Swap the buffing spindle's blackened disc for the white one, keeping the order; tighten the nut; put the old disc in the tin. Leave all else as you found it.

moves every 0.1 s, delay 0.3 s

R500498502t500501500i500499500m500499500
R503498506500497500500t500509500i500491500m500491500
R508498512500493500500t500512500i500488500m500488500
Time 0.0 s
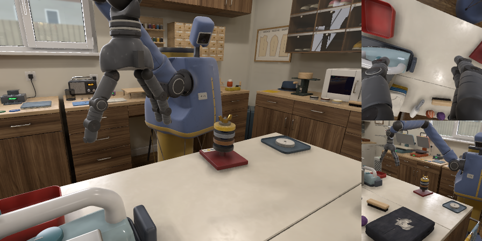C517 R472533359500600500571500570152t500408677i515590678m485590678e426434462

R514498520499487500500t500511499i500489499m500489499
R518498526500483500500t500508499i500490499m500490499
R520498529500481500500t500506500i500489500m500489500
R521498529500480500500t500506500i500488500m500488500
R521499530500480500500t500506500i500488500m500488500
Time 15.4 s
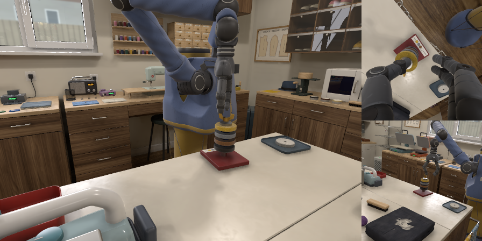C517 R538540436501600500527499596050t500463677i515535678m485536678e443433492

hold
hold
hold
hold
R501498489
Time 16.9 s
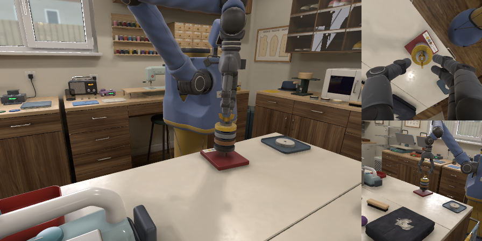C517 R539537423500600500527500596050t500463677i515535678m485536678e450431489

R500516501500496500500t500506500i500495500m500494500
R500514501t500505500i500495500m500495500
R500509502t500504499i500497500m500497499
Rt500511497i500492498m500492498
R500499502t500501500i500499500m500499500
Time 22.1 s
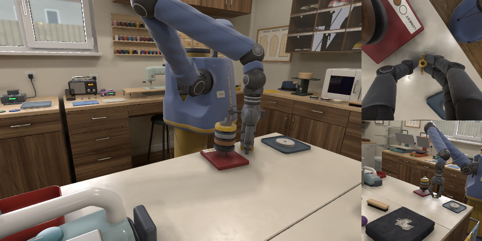C517 R566583440500600500527500596013t500481676i515516678m485517678e469447459

R499492502t500466499i500532499m500535499
R500481502t500471498i500537497m500536497
R500464501t500489500i500518499m500517499
R498451500t500501501i500502501m500501501
R495444498i500493502m500493502
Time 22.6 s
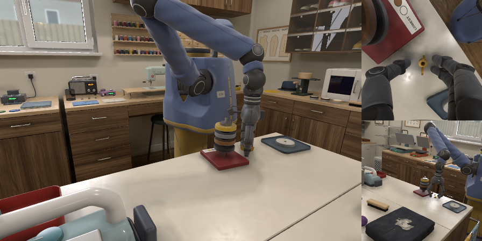C517 R566581440500600500527500596072t500450676i515544678m485546678e468446460

R492443496t500504500
R488444493t500502500
R483448490m500498500
R473457484m500499500
R463469479
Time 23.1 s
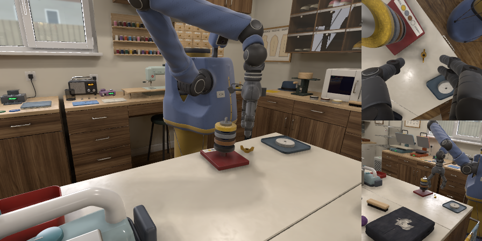C517 R563556438501600500527500596082t500447676i515552678m485552678e460436474

R459483476
R461493476
R471499482
R481500490
R492499496
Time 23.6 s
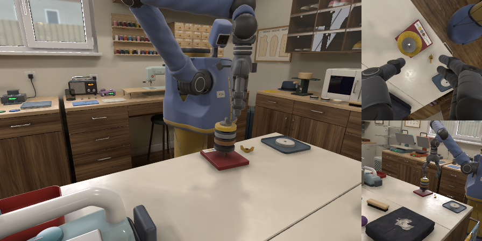C517 R545539426501600500527500596081t500448676i515551678m485551678e449436483

hold
hold
hold
R499506502
R499513502
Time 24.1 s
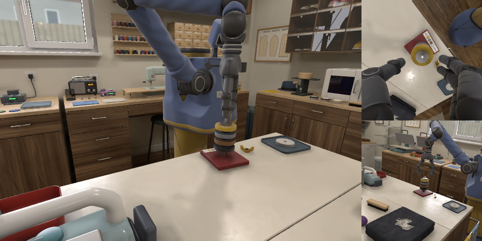C517 R540539423500600500527500596081t500448676i515551678m485551678e448436484

R499522502
R500526502
R500522502
R500514502
R500505502
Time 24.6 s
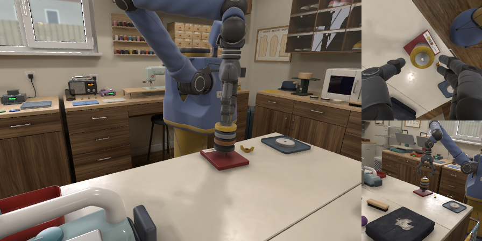C517 R539548423500600500527500596080t500448676i515551678m485551678e446440480

hold
hold
Rt500504500i500496500m500496500
Rt500505500i500495500m500495500
Rt500505500i500495500m500495500
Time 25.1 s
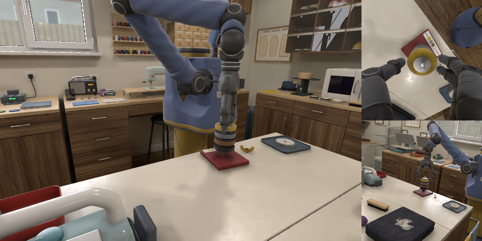C517 R539552423500600500527500596080t500448676i515551678m485551678e446442479

Rt500505500i500495500m500495500
Rt500505500i500495500m500495500
Rt500500501i500495500m500495500
Rt500501500i500499500m500499500
Rt500505499i500498499m500498499
Rt500510498i500496499m500495499
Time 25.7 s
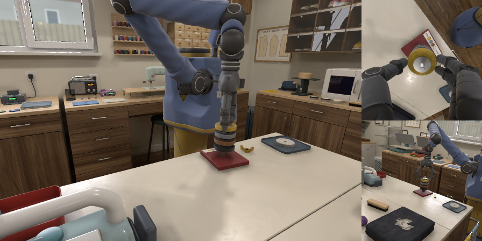C517 R539552423500600500527500596068t500454677i515544678m485544678e446442479

Rt500511498i500493499m500492499
R500497501
R500489501t500510499i500491499m500491499
R500479502m500491499
R500465502t500510499
R499455498
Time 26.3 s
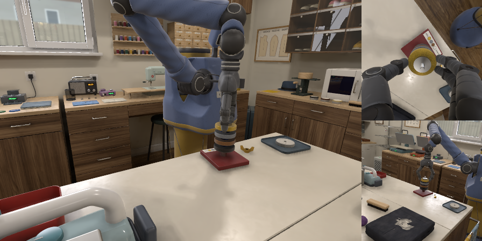C517 R539550423500600500527500596064t500456676i515542678m485543678e446441479

R496455486
R491464473
R488484466
R488503465
R488523467
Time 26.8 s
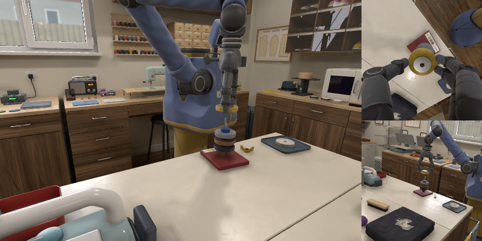C517 R537532417500600500527500596062t500457676i515542678m485543678e450433486

R489537469
R489545470
R490546470
R490546470
R489547470
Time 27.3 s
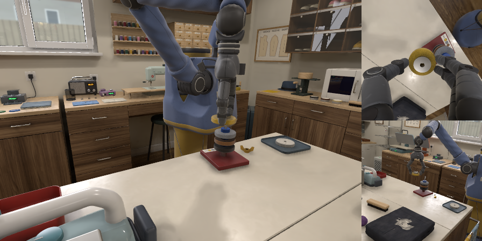C517 R531545399500600501527499596062t500457676i515541678m485542678e453438477

R489547470
R490546471
R493543479
R496538488
R498527497
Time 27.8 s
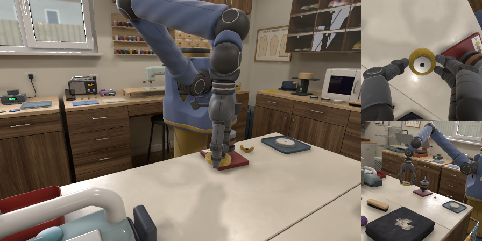C517 R526572381500600501527499596062t500457676i515541678m485542678e456451463

R500514500
R500504502
hold
hold
hold
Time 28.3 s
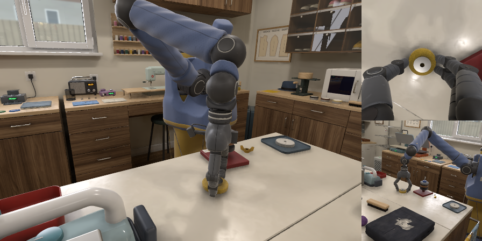C517 R525582379500600500527500596062t500457676i515541678m485542678e456457458

R501500501t500505499i500496499m500496499
Rt500501500i500499500m500499500
Rt500498500i500502500m500502500
Rt500497500i500503500m500503500
Rt500496500i500504500m500504500
Rt500493500i500507500m500507500
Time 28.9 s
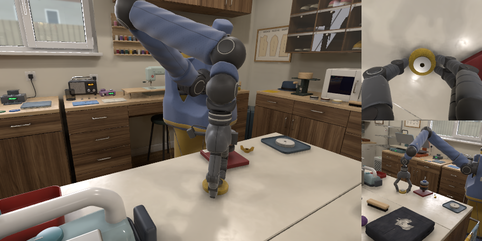C517 R525583379500600500527500596067t500455677i515543678m485544678e455457458

Rm500505500
R500497502
R500489502
R500479503
R502464508
R505453516
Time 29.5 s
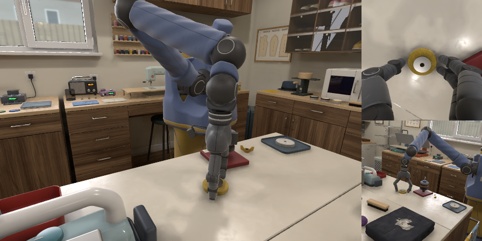C517 R525582379500600500527500596079t500448676i515550678m485550678e455457458

R509449526
R511452534
R512454536
R512454537
R512454537
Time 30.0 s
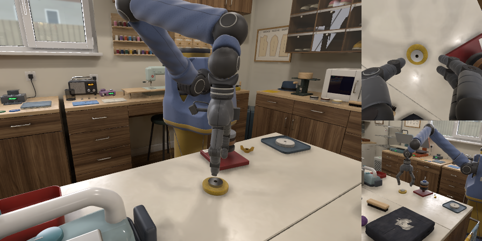C517 R528560388500600499527501596079t500448676i515550678m485550678e453446468

R513454538
R512460537
R512470536
R512491537
R513508537
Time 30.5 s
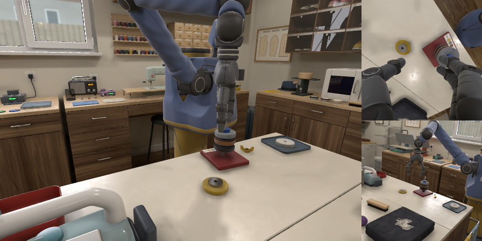C517 R534537407500600499527501596079t500448676i515550678m485550678e451435482

R510515529
R506510519
R503504510
hold
hold
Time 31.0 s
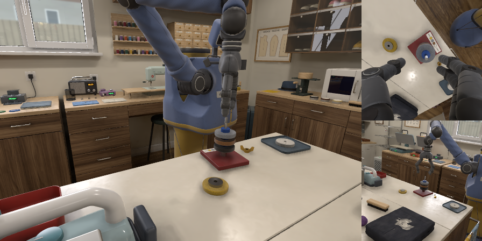C517 R539539422500600499527501596079t500448676i515550678m485550678e448436484

hold
R500505501
R500512502
R500523502
R500531501
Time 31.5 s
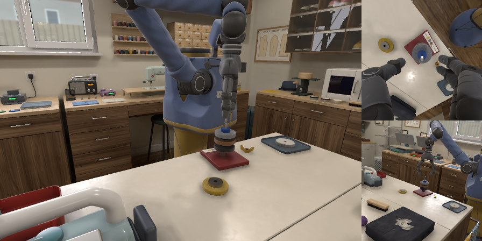C517 R539539423500600500527500596079t500448676i515550678m485550678e447436484

R500533501
R500528502
R500519502
R500511502
R500504502
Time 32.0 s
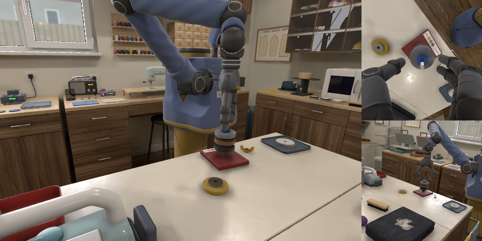C517 R539554423500600500527500596079t500448676i515550678m485550678e446443477

hold
hold
Rt500504500i500496500m500496500
Rt500505500i500495500m500495500
Rt500505500i500495500m500495500
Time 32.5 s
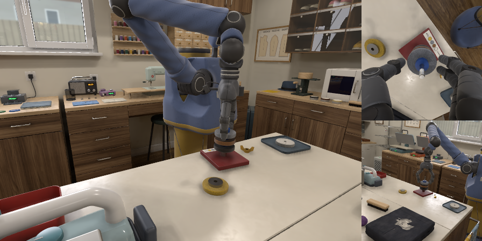C517 R539558423500600500527500596076t500450677i515548678m485549678e445445476

Rt500505500i500495500m500495500
Rt500505500i500495500m500495500
Rt500499500i500495500m500500501
Rt500502500i500499500m500499500
Rt500506499i500497499m500496499
Rt500511499i500494499m500493499
Rt500511498i500493499m500492499
R500497501t500511498i500492499m500491499
R500491501i500491499
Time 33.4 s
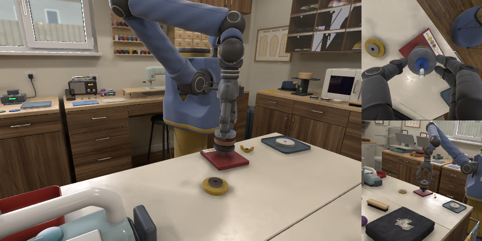C517 R539559423500600500527500596065t500456677i515543678m485544678e445445476

R500481502
R501466502
R501454502
R504450502
R509454502
R521463501
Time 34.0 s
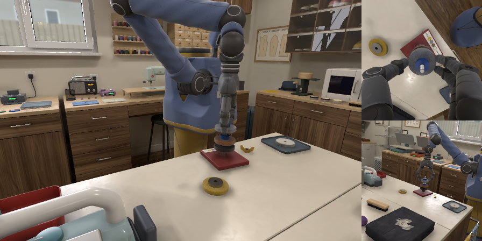C517 R539549423500600500527500596063t500457676i515542678m485543678e446439481

R531473501
R534493501
R531513501
R529531500
R528541500
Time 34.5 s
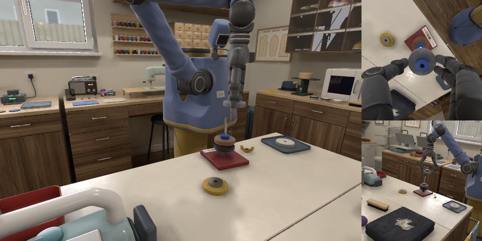C517 R551531423499600500527501596062t500457676i515541678m485542678e458429484

R530545502
R530546503
R530545502
R529545501
R529546501
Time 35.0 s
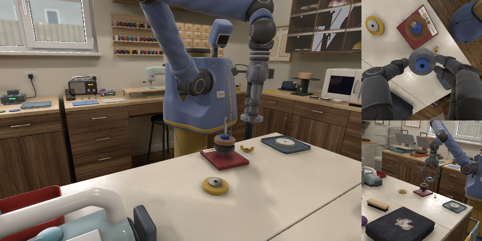C517 R566551423499600500527500596062t500457676i515541678m485542678e470434471

R527546502e523524469
R519541502e511534466
R510535502e501535470
R503524501
R501513502
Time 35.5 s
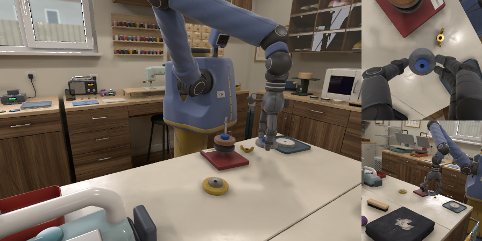C517 R580575423499600500527500596062t500457676i515541678m485542678e484444456

R500504502
R500500502
hold
hold
R500499501t500507499i500495499m500495499
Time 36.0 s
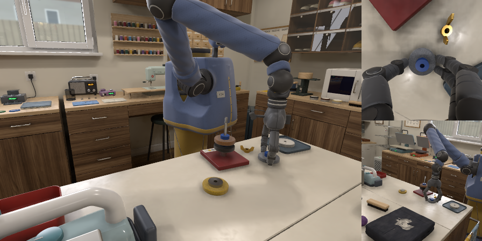C517 R581582423500600500527500596062t500457676i515541678m485542678e484450451

Rt500502500i500498500m500498500
R500499501t500499500i500501500m500501500
Rt500498500i500502500m500502500
Rt500497500i500503500m500503500
Rt500496500i500504500m500504500
Rt500493500i500507500m500506500
R500497502t500495500
R500490502
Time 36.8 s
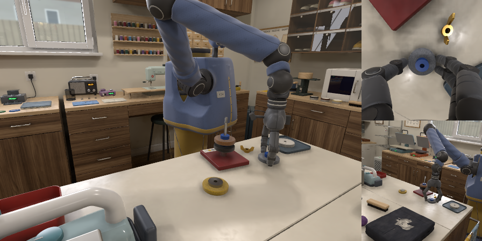C517 R581583423500600500527500596070t500453676i515544678m485545678e484450451

R499481502
R494467501
R486457502
R473456502
R461461502
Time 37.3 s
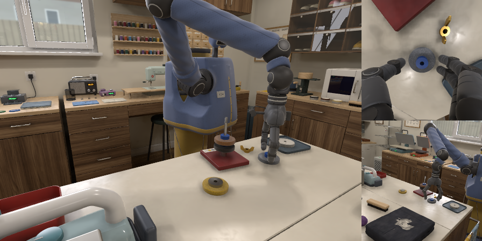C517 R579573423500600500527500596079t500448676i515550678m485550678e482447454

R455465501
R455466501e459502520
R456466502
R456466502
R458467502e477481536
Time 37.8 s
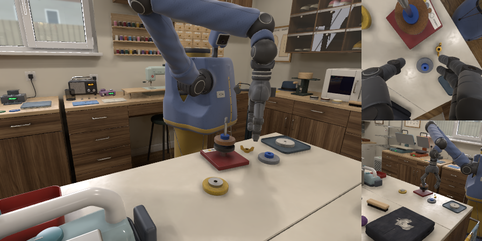C517 R559554423501600500527500596079t500448676i515550678m485550678e461444466

R462471502e490466546
R473477502e497471536
R483485502e497488518
R492494500e498498504
hold
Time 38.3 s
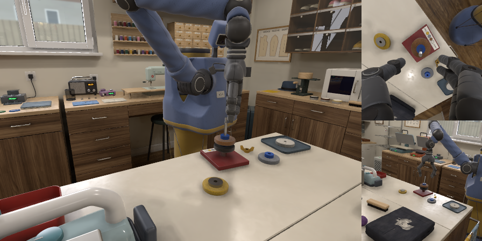C517 R542541423501600500527500596079t500448676i515550678m485550678e449435484

R500499501
R500498502500500500500
R500499502
R500506502
R500516502
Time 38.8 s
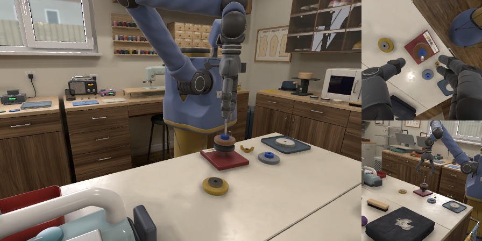C517 R539539423500600500527500596079t500448676i515550678m485550678e448434486

R500531501
R500542501
R500545501
R500538502
R500526502
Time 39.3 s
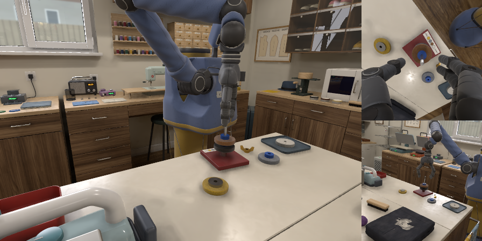C517 R539552423500600500527500596079t500448676i515550678m485550678e447440480

R500515502
R500506502
hold
hold
hold
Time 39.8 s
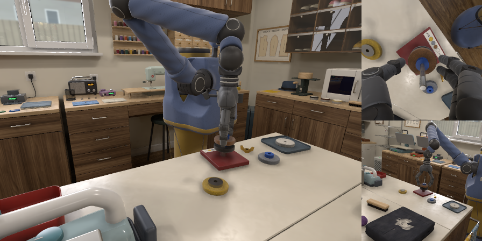C517 R539565423500600500527500596079t500448676i515550678m485550678e446446474

Rt500505500i500495500m500495500
hold
Rt500505500i500495500m500495500
Rt500505500i500495500m500495500
Rt500505500i500495500m500495500
Rt500499500i500495500m500501500
Rt500502500i500498500m500498500
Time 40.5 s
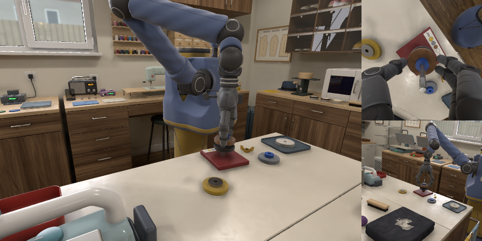C517 R539565423500600500527500596068t500453676i515543678m485545678e446446474

Rt500507499i500496499m500495499
Rt500511499i500494499m500492499
Ri500493499
R500494502t500511498i500492499m500492499
R500486502i500491499m500491499
R501472502
R501456502
R500446501
R500443501
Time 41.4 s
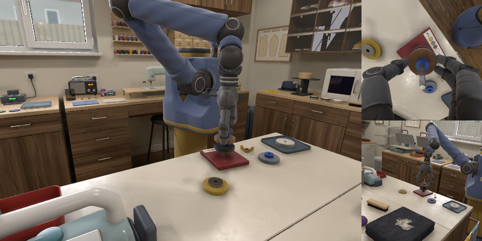C517 R539560423500600500527500596063t500457676i515542678m485543678e446444476

R505448496
R513456486
R519472478
R521490476
R520510476
